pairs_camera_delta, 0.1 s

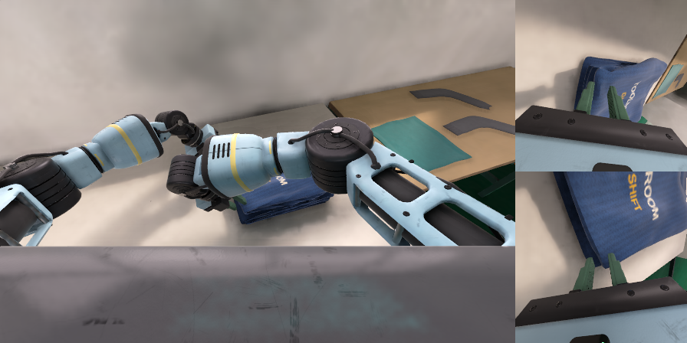R -59 95 594, 47 42 78, 83 -50 -23, 26. L -126 -59 717, 55 37 75, 77 -56 -30, 26. Base. Head 0 52. Camera 1431, 0 -62 -79

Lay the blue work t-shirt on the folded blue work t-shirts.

R: position x=-7 y=+1 z=-4 rotation rx=-1.3 ry=-2.8 rz=+2.2 | L: position x=-8 y=+0 z=-4 rotation rx=-1.3 ry=-2.7 rz=+2.1 | base forward=+0 left=+0 turn_left=+0.0
